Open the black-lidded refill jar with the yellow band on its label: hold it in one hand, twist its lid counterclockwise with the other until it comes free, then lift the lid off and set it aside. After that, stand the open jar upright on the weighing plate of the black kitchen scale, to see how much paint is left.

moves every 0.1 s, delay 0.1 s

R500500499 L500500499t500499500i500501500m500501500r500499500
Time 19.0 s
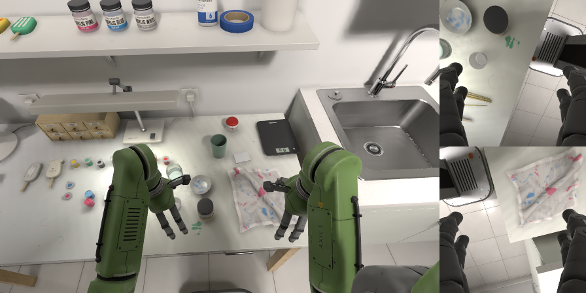C552 R541649313492599510514491599126t518426647i518574647m482574647r482426647e545621237 L462664318515599501534496406126t518574647i518426647m482426647r482574647e447623244

R497499502502494499500t500506500i500494500m500494500r500506500 L496497500502506501500t500494500i500506500m500506500r500494500
R494499507506484496500t500512500i500489500m500489500r500511500 L490492502504515503500t500488500i500512500m500512500r500488500
R490499512510474493500t500511500i500489500m500489500r500511500 L485487504506524505500t500489500i500511500m500511500r500489500
R487499516513465491500t500509499i500490499m500490499r500510499 L482484505507533506500t500491500i500511500m500511500r500489500e500491501
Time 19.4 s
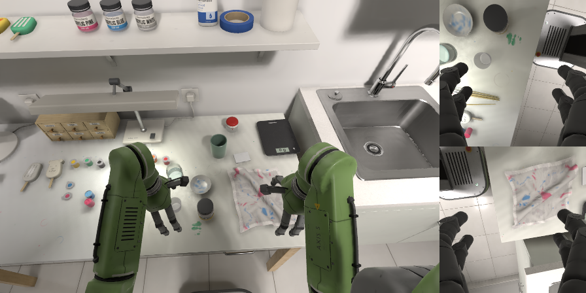C552 R539649315494599515497485599114t518435647i518565647m482565647r482435647e546622237 L459662319513599503518501402113t518565647i518435647m482435647r482565647e447622243

R486499519515459489500t500506500i500489500m500489500r500511500e504512499 L481483505508539508500t500494500i500511500m500511500r500489500
R486500521517457487500t500505500i500490500m500490500r500510500e504511496 L481483505508542509500t500495500i500511500m500511500r500489500
R486501522518457485500t500505500i500495500m500495500r500505500e504511493 L482483506507545510500t500495500i500511500m500511500r500489500
R487502522519457483500t500507500i500497500m500497500r500503500 L484484506506546511500t500493500i500510500m500510500r500490500
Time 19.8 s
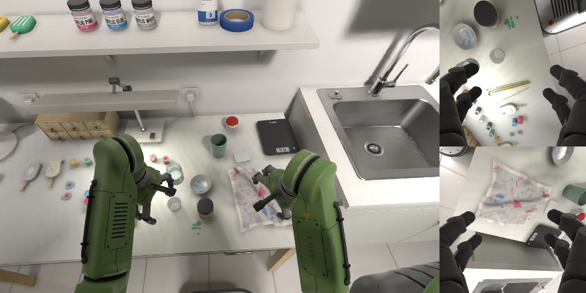C552 R532648326496593538430471566092t518445647i518552647m482552647r482448647e548628237 L449653322504599511451511414089t518555647i518450647m482450647r482550647e447614242

R488502522519458481500t500503501i500489500m500489500r500511500 L488485506506547511500t500492500i500504500m500504500r500496500
R488503522520460479500t500498500i500499500m500499500r500501500 L492488506505548511500t500492500i500504500m500504500r500496500
R488504521520461477500t500500499i500499500m500499500r500501500 L495490506504548511500t500502500
R488504520521463475500t500502500i500504500m500504500r500496500 L498491507503548511500t500496500i500514499m500514499r500486499
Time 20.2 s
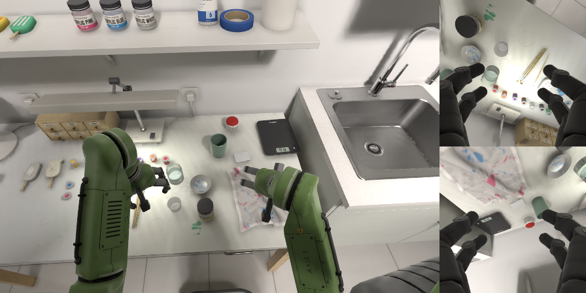C552 R527649335494582558402484511085t518446647i518547647m482547647r482453647e550631233 L445648325498598517408505461075t518547647i518456647m482456647r482544647e447614242

R489505518522465472500t500503500 L500492507503548511500t500499500i500501500m500501500r500499500
R489505516523467470500 L501493506502548511500t500495500
R489506514523469469500 L503494506502548512500t500497500
R490506511523470467500 L505494507502548512500
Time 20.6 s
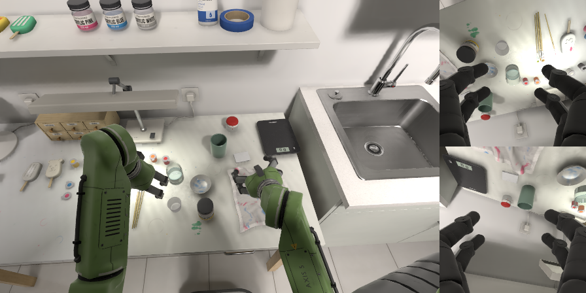C552 R521651345489560579417538459085t518449647i518550647m482550647r482450647e554635226 L445644329497597524410487541070t518544647i518458647m482458647r482542647e447614243

R489507506524472466500e510497482 L506493507502548512500
R487507501525474465500 L506493507502547513500
R486507496527476465500 L507494507502547513500
R485506492528477466500 L508495507502547514500
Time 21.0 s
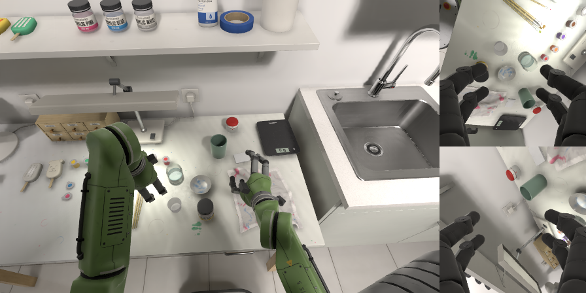C552 R515654347480536591469586460085t518449647i518550647m482550647r482450647e558635219 L448642332497596528463473589070t518543647i518457647m482457647r482543647e447614244

R484506487526479469500 L507494506502543513500
R485506484523482473500 L506495505502537511500
R485506483521484476500e502489491 L505496505502534511500e501525514
R488502485521485476500e500491495 L505495505502534511500e501525515
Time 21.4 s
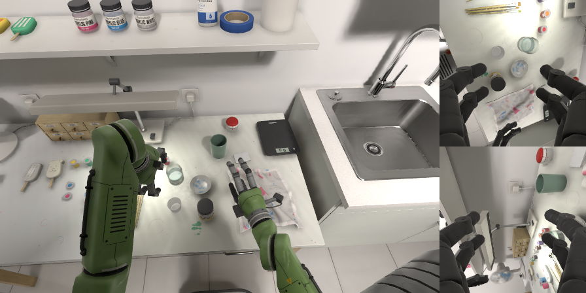C552 R508656341464514592518598492085t518449647i518550647m482550647r482450647e561632214 L451640335498594533525469592070t518543647i518457647m482457647r482543647e447618248

R491497486523485475500 L506495506502534512500e501507507
R492495486524485473500 L506496506502536513500e501500504
R491499486522483469500e491501495 L507495506502540515500e501500504
R489503486520480464500e489499497 L508494506502544516500e501500504
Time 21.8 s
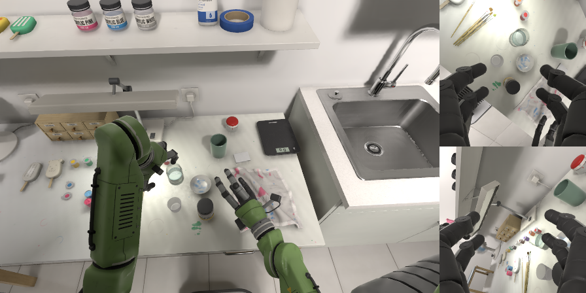C552 R504653335449503586550582527085t518449647i518550647m482550647r482450647e558631211 L453638338498593536569475568070t518543647i518457647m482457647r482543647e447619250

R485502488520479461500e477498502 L508494506503546517500e501500503
R482497491521479461500e487502506 L508494507503545518500e501501504
R480493494520481465500e497504509 L507495506503540516500e501499503
R481493495518484470500e503504510 L506496505502534514500e501498501
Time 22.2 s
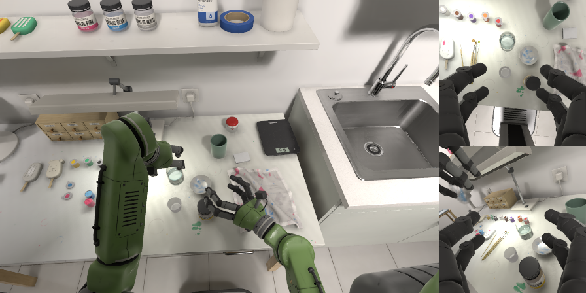C552 R495654330429516568570525567085t518449647i518550647m482550647r482450647e551632212 L457636341500591541600500501070t518543647i518457647m482457647r482543647e448620252

R486497496512489478500 L505496504502526511500e500499502
R493502497505494486500 L504498502501518507500
R497501498502497494500 L502499500501509503500
R499500499
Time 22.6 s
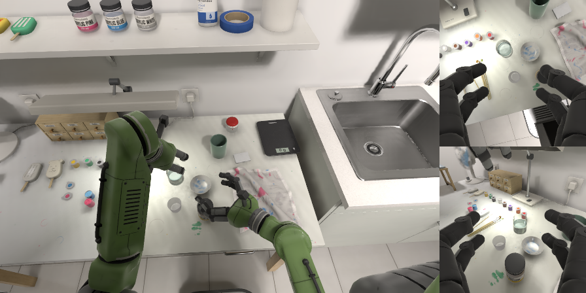C552 R491655328426525562565500576085t518449647i518550647m482550647r482450647e552632214 L459635343501591542595512472070t518543647i518457647m482457647r482543647e448619252

R500500500500500500500
hold
hold
R500500499
R500503499e500504500 L500503499e500505501
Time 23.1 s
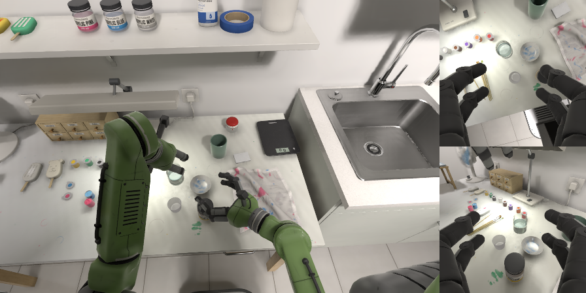C552 R491655328426526562564500576085t518449647i518550647m482550647r482450647e552632214 L459635343501591542595511472070t518543647i518457647m482457647r482543647e448620252

R500510499e500511500 L500510499e500511501
R500517499e500518500 L500517500e500517501
R500521500e500521501 L500522500e500521500
R500526500e500523501 L500526500e500524499
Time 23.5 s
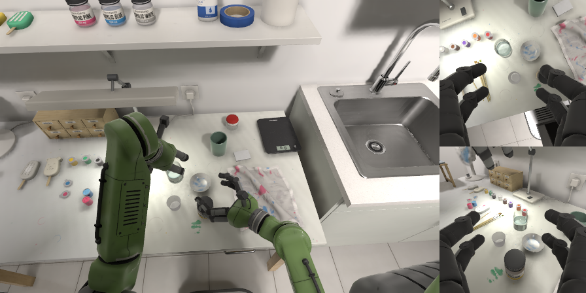C552 R491655328426526562564500576085t518449647i518550647m482550647r482450647e552632214 L459635343501591542595511472070t518543647i518457647m482457647r482543647e448620252

R500525500e500523501 L500525499e500524499
R500523499e500522500 L500523499e500523500
R500521499e500522500 L500521499e500521500
R500521499e500522500 L500521499e500521500
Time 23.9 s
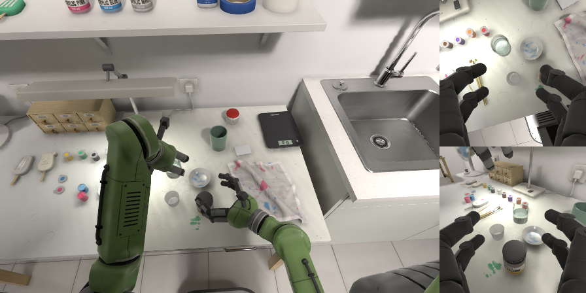C552 R491656328426526562565500576085t518449647i518550647m482550647r482450647e552631214 L459636343501591542595511472070t518543647i518457647m482457647r482543647e448619252

R500521500e500522501 L500521499e500522501
R500521500e500522501 L500520500e500521501
R500520499e500521500 L500520500e500521501
R500520499e500521500 L500521499e500521500
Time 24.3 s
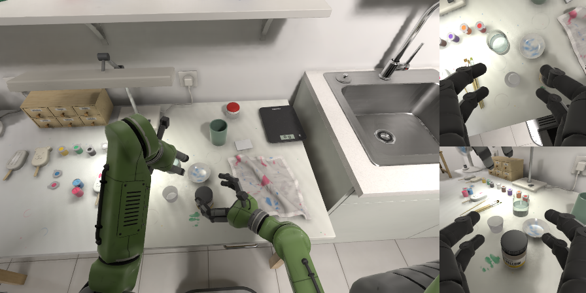C552 R491656328426525562564500576085t518449647i518550647m482550647r482450647e552631214 L459636343501591542595511472070t518543647i518457647m482457647r482543647e448619252

R500519500e500521500 L500519499e500520500
R500513500e500519500 L500513499e500517502
R500506499 L500506499
hold
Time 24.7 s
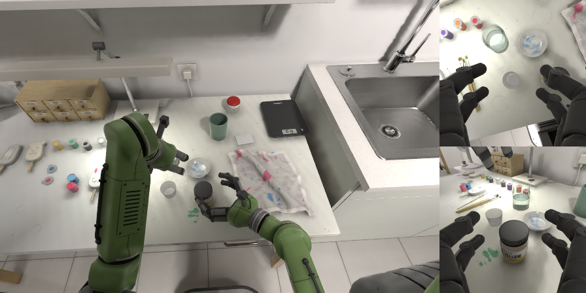C552 R491655328426525562565500576085t518449647i518550647m482550647r482450647e552632214 L459635342501591542595511473070t518543647i518457647m482457647r482543647e448620252

L500500500
hold
hold
R498508502
R497516504
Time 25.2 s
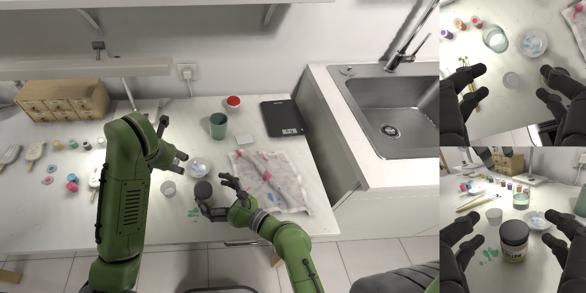C552 R491656328426525562565500576085t518449647i518550647m482550647r482450647e552633215 L459635343501591542595511472070t518543647i518457647m482457647r482543647e448620252

R496523505
R494527506t500504500i500498500m500498500r500502500
R492530507t500506500i500496500m500496500r500504500
R491529509500500499500i500496500m500496500r500504500
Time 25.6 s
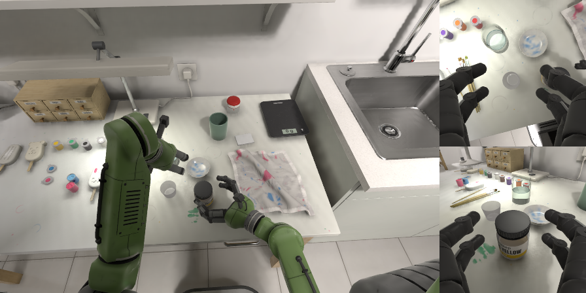C552 R489666331426525562564500576082t518452647i518549647m482549647r482451647e553637219 L459635343501591542595511472070t518543647i518457647m482457647r482543647e448620252

R491524509i500496500m500496500r500504500
R491518507i500495500m500495500r500505500
R493512504t500501500
R496507503t500503500i500495500m500495500r500505500
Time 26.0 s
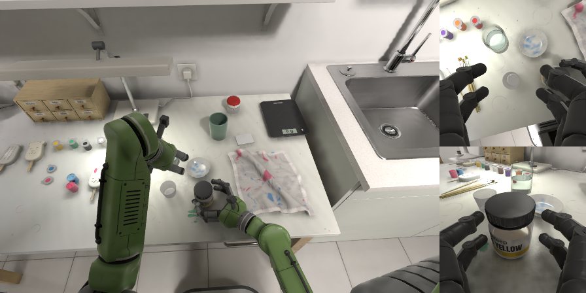C552 R485675335426526562564500576074t518455647i518545647m482545647r482455647e553640224 L459635343501591542595511472070t518543647i518457647m482457647r482543647e448620252

Rt500504500i500495500m500495500r500505500
Rt500504500i500495500m500495500r500505500
R500500499t500505500i500495500m500495500r500505500
Rt500505500i500495500m500495500r500505500
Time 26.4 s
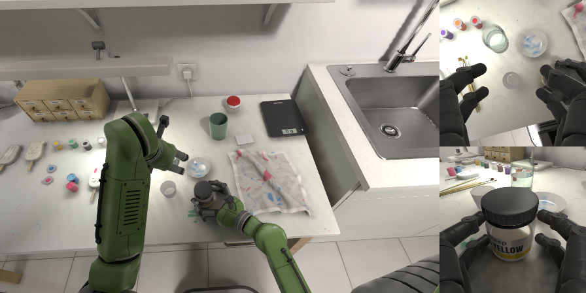C552 R484677336426526562564500576064t518459647i518539647m482539647r482461647e553640226 L459635343501591542595511472070t518543647i518457647m482457647r482543647e448620252

Rt500505500i500495500m500495500r500505500
Rt500505500i500499500m500499500r500500499
Rt500505499i500493499m500493499r500507499
Rt500514497i500478495m500478495r500522495
R500499499t500524493i500464488m500465488r500535489 L502500499
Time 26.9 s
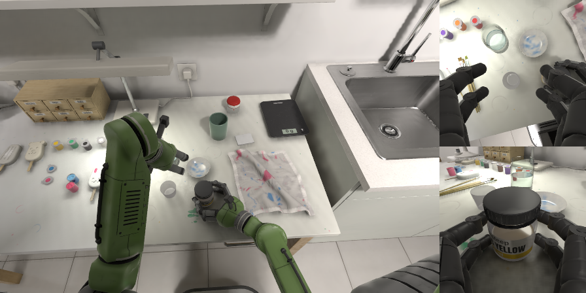C552 R484677336426526562564500576055t518465647i518535647m482535647r482464646e553640226 L459635343501591542595511472070t518543647i518457647m482457647r482543647e448620252

R501494500500501500500t500526492i500462486m500462486r500538487 L509500501497501501500
R502487502500502500500i500464487m500464487 L517501503494502501500
R505482507500504500500e501499499 L526502505492503501500e508492523
R509480512500505500500e500501498 L533504507490504501500e512491529
